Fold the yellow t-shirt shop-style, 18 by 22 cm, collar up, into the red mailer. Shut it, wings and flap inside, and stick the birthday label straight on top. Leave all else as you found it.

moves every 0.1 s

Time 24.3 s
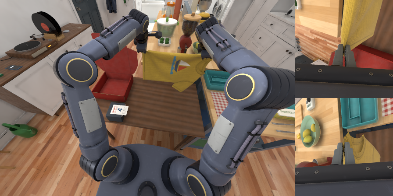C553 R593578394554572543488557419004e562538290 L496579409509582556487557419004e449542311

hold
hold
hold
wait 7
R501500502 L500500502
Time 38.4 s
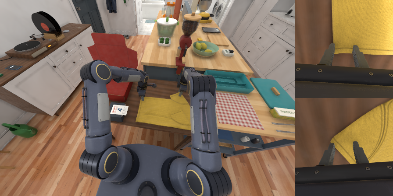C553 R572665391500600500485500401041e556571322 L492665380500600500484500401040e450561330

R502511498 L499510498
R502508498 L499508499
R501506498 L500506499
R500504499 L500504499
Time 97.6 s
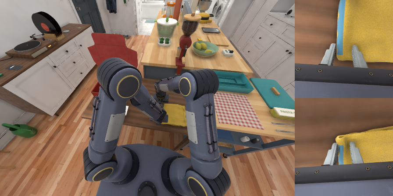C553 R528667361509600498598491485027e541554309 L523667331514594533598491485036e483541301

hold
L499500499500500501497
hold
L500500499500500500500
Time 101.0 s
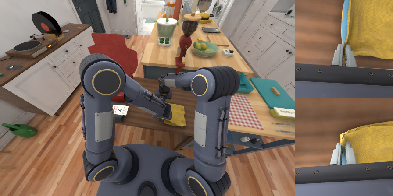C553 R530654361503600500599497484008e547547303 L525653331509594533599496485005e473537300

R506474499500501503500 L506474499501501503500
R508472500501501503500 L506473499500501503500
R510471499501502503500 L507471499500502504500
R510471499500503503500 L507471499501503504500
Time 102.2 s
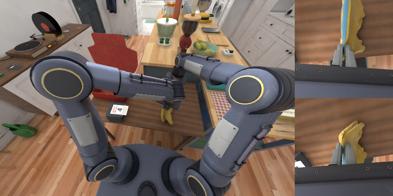C553 R539621362489599505592512463008e561537288 L527621334502593536592512462005e459532294

R505480502502511503500 L494480507502511504500
R505481502502512504500 L495481508502511503500
R505481502502513504500 L494482508502512503500
R505483501502512503500 L494483508502512504500
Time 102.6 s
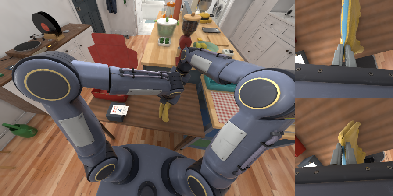C553 R541613363485598510583518447007e563535284 L525613338504592538583518447005e453532292

R504484501502512503500 L494484509502512504500
R503485502502513503500 L493485509503513503500
R503485502503513503500 L492486510503514503500
R502485502504514503500 L491485512503514503500
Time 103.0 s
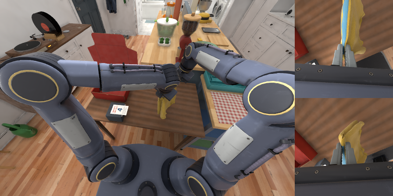C553 R543607364483597517571524433007e564533279 L522606342507591540570524433005e449531291

R501486502503515503500 L491486513503514503500
R500487502503515503500 L490487513504515503500
R501488503504515503500 L490488514504515503500
R500488503504515503500 L490488515504515502500
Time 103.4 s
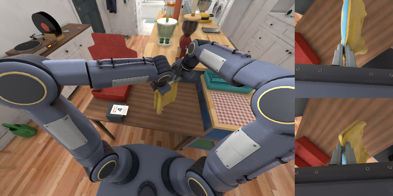C553 R543602366483595525553531421007e565532275 L518601349512590543553530421005e443531289

R499488502503515502500 L491489516504515502500
R498488503504515502500 L491489517504515502500
R499490503504514502500 L492489516504514502500
R499491504504514501500 L493490517504514502500
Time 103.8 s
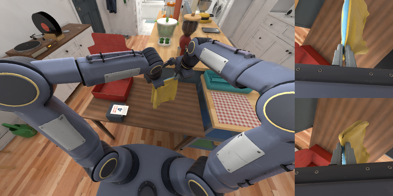C553 R543597368486593534534536413007e564530272 L514597356519587544534536413005e439532288

R498491504504514501500 L493491518504514502500
R498492505504513501500 L494492519504513501500
R498492506504513501500 L494492519504513501500
R498492508504513501500 L495492520504513501500
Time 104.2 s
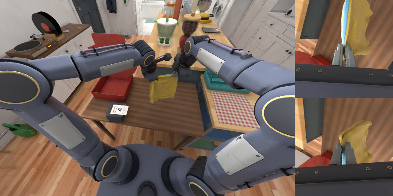C553 R542594370493591541516542411007e562530270 L512593365527586544516542410005e436533289

R497493508503513500500 L495493520504512500500
R497493508503512500500e485500502 L496494520504512500500
R497494507504511500500 L496494519503511500500
R497495507503510500500 L496495518503510500500
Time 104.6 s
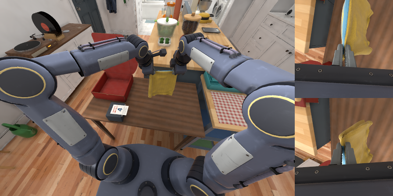C553 R540592374500589546500546411007e556530270 L510591374534583543501546411005e435534293

R498495507503508500500 L497495516503509500500
R498496507503507500500 L498496514503507500500
R498497506502507500500 L498497512502506500500
R498497504501506500500 L498497510502506500500
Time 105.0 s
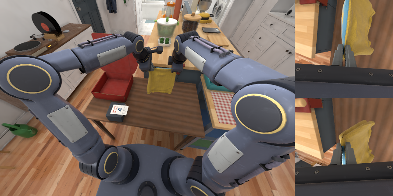C553 R539590377505587548491549413007e552530272 L509590380539582542491549413005e434536297

R499498504501505500500 L499498509501505500500
R499498503502504500500 L499498507501504500500
R499498502501503500500 L500498505501503500500
L500499502
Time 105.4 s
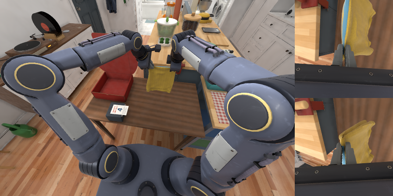C553 R539590379508587549487550414007e550530273 L509589383541581541487550414005e434538299

hold
hold
hold
hold
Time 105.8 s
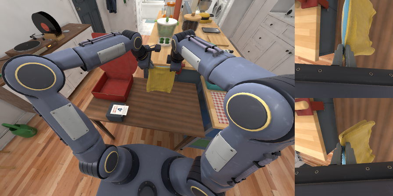C553 R539590379508587549487550414007e549530273 L509589384541581541487550414005e434538300

hold
R501500499 L500499498
hold
R501499498
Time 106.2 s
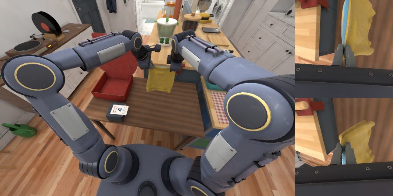C553 R539590379508587549487550414007e549530273 L509589383541581541487550414005e434538299

hold
R501499499
hold
B501503500
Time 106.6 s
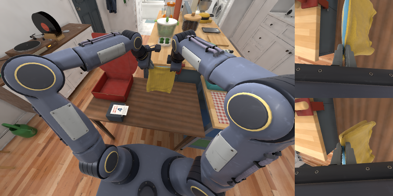C553 R539590379508587549487550414007e550530273 L509589383541581541487550414005e434538299

B502510500
L499499499 B503520500
B504530500
B505538499
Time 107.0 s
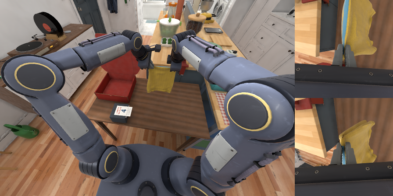C553 R539590379507587549487550414007e551530273 L509589383541581541487550414005e435538299

B506546499
B507553499
B508560500
B509563500
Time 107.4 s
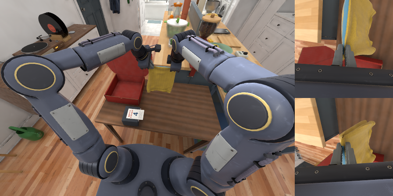C553 R539590379507587549487550414007e553530272 L509589383541581541487550414005e437538299

B510565499
B510569499
B509568499
B509569499
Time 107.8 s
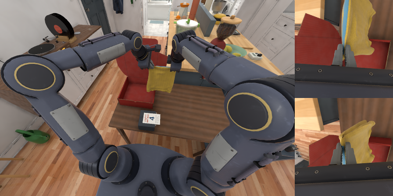C553 R539590379508587549487550414007e553530272 L509589383541581541487550414005e438538298

B509564500
B509560500
B508556499
B507551499
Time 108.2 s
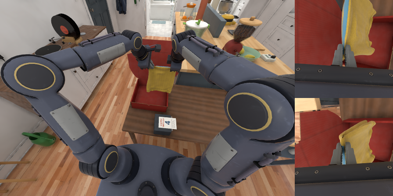C553 R539590379508587549487550414007e553530272 L509589383541581541487550414005e437538298

B506542500
B505534500
B503526500
B502516500
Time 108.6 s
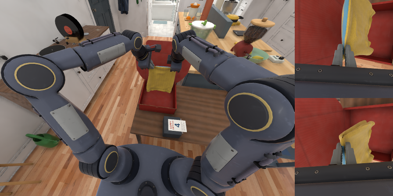C553 R540590379508587549487550414007e551530273 L509589383541581541487550414005e435538299

B501507500
hold
hold
hold
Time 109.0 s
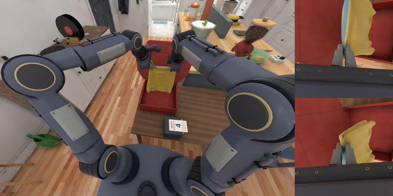C553 R539590379508587549487550414007e550530273 L509589383541581541487550414005e434538300

hold
hold
R501499499 L501499499
hold
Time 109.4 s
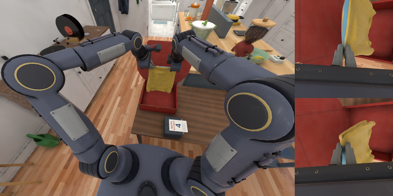C553 R539590379508587549487550414007e550530273 L509589383541581541487550414005e434538300

hold
hold
hold
hold
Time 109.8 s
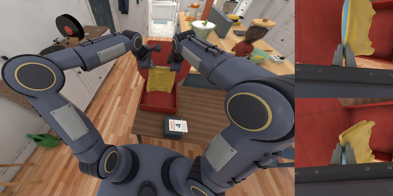C553 R539590379508587549487550414007e550530273 L509589383541581541487550414005e434538300

hold
hold
R501500501 L500499500
R501500503501500500500 L501500503501500500500
R501500505502500500500 L501501506502500500500
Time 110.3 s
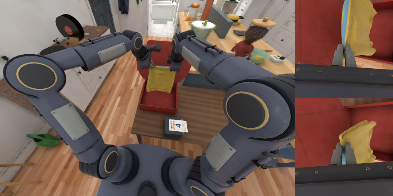C553 R539590380507586550487551415007e549531274 L509589384541581542487550415005e434538300

R502500507503501500500 L501500507503500500500
R503501509503501500500 L502501509503500500500
R503502510503500499500 L502502510503500500500
R503504512503500499500 L502504512504501500500
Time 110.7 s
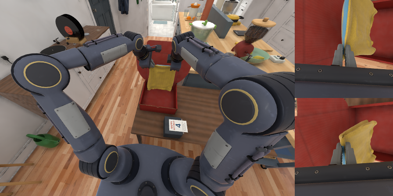C553 R540591385508584553487554417007e548531276 L510590389542579545487554417005e435539302

R502504514504500500500 L502504514505500499500
R502505514505500500500 L502505514504500499500
R503506514505500499500 L503505514504500500500
R503507514505501499500 L503506514505500500500
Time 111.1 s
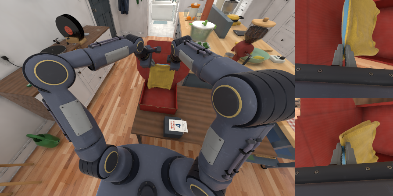C553 R541594391509581559488559420007e547533279 L511593396542576550488559420005e436540306

R503507514505501500500 L503508514505500499500
R503509513504500500500 L502510513505500499500
R503510513504500499500 L502511513504500499500
R502512513505500499500 L502512512504500500500
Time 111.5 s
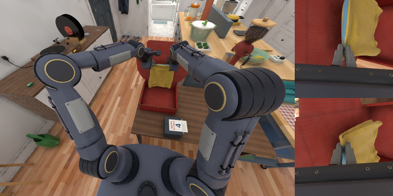C553 R542598398510577563488564424007e545535284 L512598402543572554488564424005e437543309

R502513512504500500500 L501512512504500500500
R502514509504500500500 L502513509504500499500
R502514508504500500500 L501514508504500499500
R501514506503500499500 L501514507503500500500
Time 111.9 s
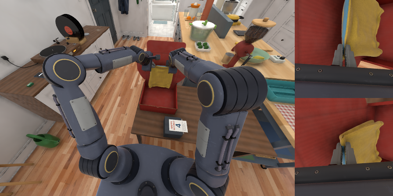C553 R543605402510573567489568427007e543537287 L513604406544569558489568427005e439545313

R501515506502500499500 L501516506503500500500
R502516505502500500500 L501516505
R502517503503501500500 L501516503502500500500
R501517502 L501517502502500500500
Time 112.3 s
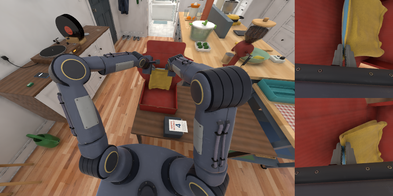C553 R543612404511571569489570430007e541539291 L513612409544567560489570429005e440547315

R500517501 L500518501
R501517499 L500517499
R500517497 L500517497
R499517494 L499516494
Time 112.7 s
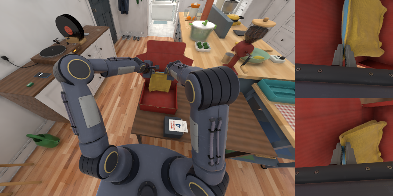C553 R543620404511571569489570430007e538542293 L513620408544567560489570430005e442548317

R499514492500500500500 L498514492499500500500
R499512488498500501500 L499512488
R499510485498500501500 L498510486498500501500
R499508483498500500500 L498507483498500501500
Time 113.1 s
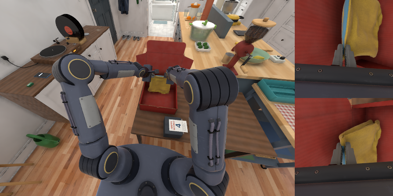C553 R543626399510573568488568428007e537541293 L512625403544568558489568428005e442547317

R497507482498500500500 L497507482497500501500
R497506483498500501500 L497507483
R498507483497500501500 L498507483498500500500
R498508483497500500500 L499508483497500500500
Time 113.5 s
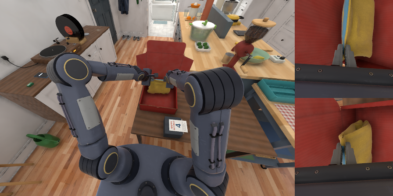C553 R542629392510576565488565425007e536540290 L511628396544571556489566426005e442545314

R498508483497500500500 L498508483497500501500
R498508483 L497508483498500501500
R498508483498500501500 L498508483498500501500
R498508484497500501500 L498509484497500501500
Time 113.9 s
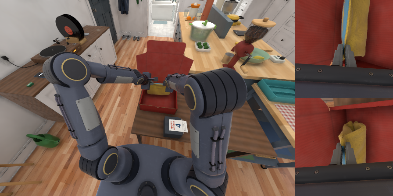C553 R540633385509578562488563423007e535538287 L510632390543573553488563423005e443543311

R499509484497500500500 L498509484497500501500
R498509485498500500500 L498509485497500500500
R498509485498501500500 L498508485
R499507487498501501500 L498507487498501501500
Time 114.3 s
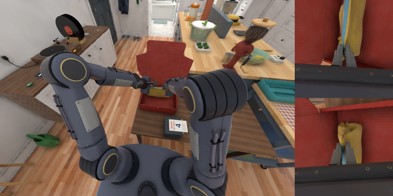C553 R540637379509580559488560421007e534538286 L509636383543575550488560421005e443542310

R499506489498500501500 L499506489498500501500
R499506491498500500500 L499506491498500501500
R499505492498500500500 L499505492
R499503494 L499503493499500500500
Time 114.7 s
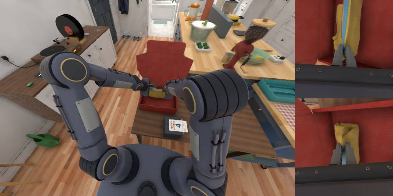C553 R539639376509582557488557419007e534538285 L509639380542577548487558419005e444541309

R500502495 L500502494499500500500
hold
R500500498
hold
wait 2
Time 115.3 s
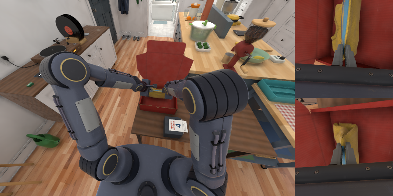C553 R539640375509582557488557419007e534538285 L509639379542577548487557419005e444541309

R500501497499500500500 L500501497
R500503494 L499503494499500500500
R500505490499500500500 L499506490
R498507488498500501500 L498508487498500500500
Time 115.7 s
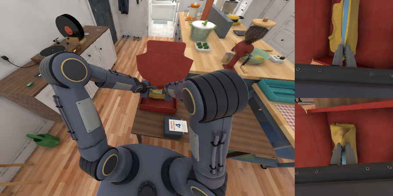C553 R539642372509583555488556418007e533538284 L508641376542578547488556418005e445541309

R498509486498501501500 L498509485498500501500
R498510485498501500500 L498510486498500501500
R499510485498500500500 L498510485497500501500
R498511485497500501500 L498511485
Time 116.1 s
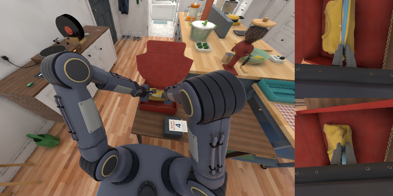C553 R538646366508585553487553416007e532538284 L507646371541580544487553416005e447540308

R499511485497500501500 L498511486497500500500
R499511486497500500500 L499511485497500501500
R498510487498500500500 L498510487497500501500
R498510488498500501500 L498510487
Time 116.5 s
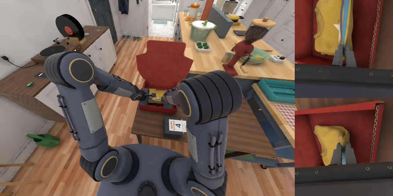C553 R537651361508587550487550414007e531538284 L507651365541582541487550414005e449540308

R499508490498500501500 L498508490498500500500
R500505493498500500500 L500505493
hold
R500500498
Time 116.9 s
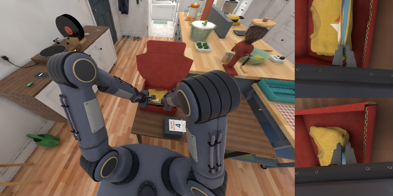C553 R537653359507588548487548413007e531538285 L506653363541582540487549414005e451540308

hold
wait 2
R500503498497501501500 L500503497497500501500
R500506496494501501500 L500507496494500501500
R500508496492500501500 L500509496492500501500
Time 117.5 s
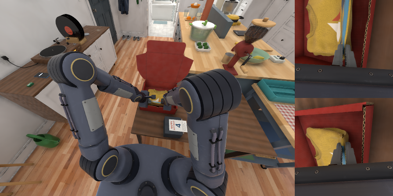C553 R536655358507590543486543411007e532539286 L506655362540584535487544411005e448541311

R500507496492500501508e517502512 L499507496491500501510
R500504497494500501500e515502510 L500503497493501501500
R500501499496500501518e509501506 L500501499496501501520
R501499502 L501500501
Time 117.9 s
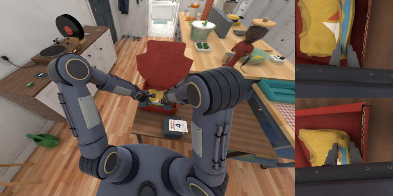C553 R536657357506593535486536408025e538539290 L506657362539588528485536408020e442546315

R501498503 L501499503500500500513
R501498503 L501497503
R501497503 L501497503
R501497502 L501497502
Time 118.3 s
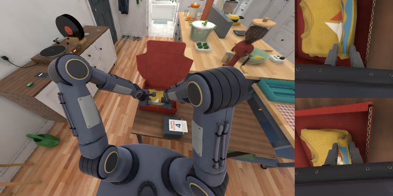C553 R537656359505594535486535408025e538540291 L506656364539588528486536408026e441546316

R500497500 L500497500
R500493498 L500493498
R500489496 L500489496
R499485495 L500485495
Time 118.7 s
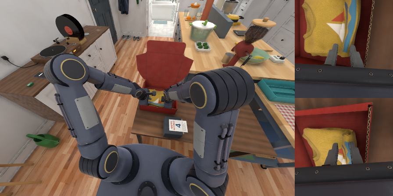C553 R537653358505593535486536408025e539538289 L506652363539588528486536408026e440545314

R499482494 L499482494499500500500
R499478494497500500500 L499478494497500500500
R500475495494500501500 L500475495494500501500
R500471499491500501500 L501472499491500502500
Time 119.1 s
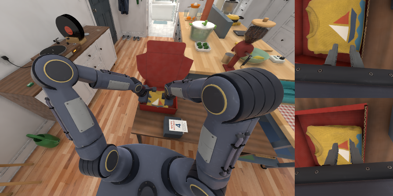C553 R536643357505595529485530406025e543535283 L506643361538590522485530406026e435543310

R501470503489500501500 L501470504490500502500
R501470507488500502500 L501470507488500501500
R502471509487500503500 L502471509487500502500
R502476509488500502500 L502476509488500502500
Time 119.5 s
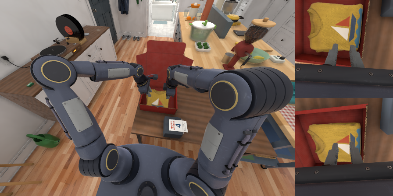C553 R537631360502599512485512402025e549535284 L506630365536593506485512402026e433545311

R502481508490500501500 L503480508490500501500
R501490504 L501490504
L500497500498500500500
R500499498500500500500
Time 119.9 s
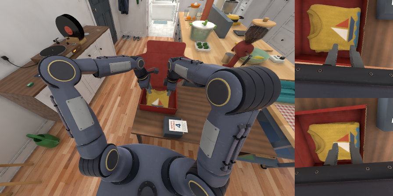C553 R537627362501600505485505401025e549537288 L507627366535594499485505401026e434547314

R500500499
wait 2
L500500500
R500500500
hold
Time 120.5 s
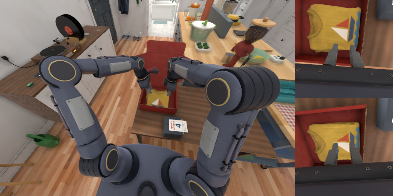C553 R537627362501600505485505401025e549537288 L507627367535594499485505401026e434547314

L500499500
hold
hold
R499500499500498500503 L498499499
R497500498500495500506 L495498499501500500500
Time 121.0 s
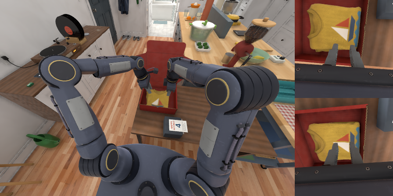C553 R537628362501600505487505401025e548537288 L506627367535594499485505401026e434547314

R496501498499492500500 L492496500
R496502498499491500510 L491495500501499499500
R495503498499488500500 L488495501501499498500
R494503497500486500506 L485494501501499498503
